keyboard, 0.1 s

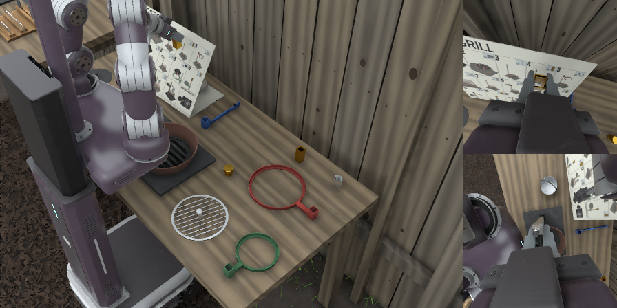R -337 1059 1455, -22 95 22, 74 2 67, 16. L -204 1152 1696, 49 69 53, 73 0 -68, 24. Base. Camera 1427, 0 73 69, 100 0 0

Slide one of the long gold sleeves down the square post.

R> x10 L> x10
